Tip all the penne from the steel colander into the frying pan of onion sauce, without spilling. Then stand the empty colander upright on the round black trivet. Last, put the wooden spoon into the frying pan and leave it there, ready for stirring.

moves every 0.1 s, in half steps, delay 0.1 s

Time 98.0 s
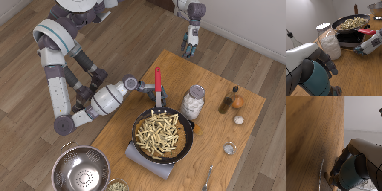C559 R543862454553554435578498562000t521549653i525567655m509555583e402865417 L574824523475596490479505598031t521468653i530417654m506416654e543798657

R506506500t500488500i498512500m500500507
R503506500i499508500m500500503
R500508500m500500502
R500510500
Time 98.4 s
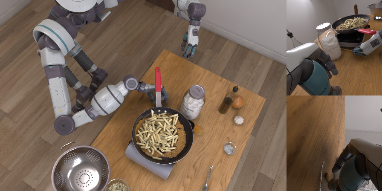C559 R544864454553554435578498562009t521537653i523579655m509554591e403865417 L574824523475596490479505598031t521468653i530417654m506416654e543798657

R500510500
R500508500
R500506500
R500506500
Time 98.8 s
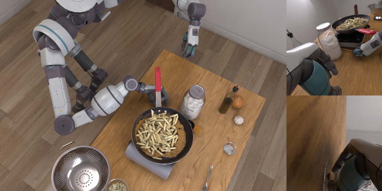C559 R544865454553554435578498562010t521536653i523580655m509554593e402866418 L574824523475596490479505598031t521468653i530417654m506416654e543798657

R500506500
hold
R500504500
R500506500
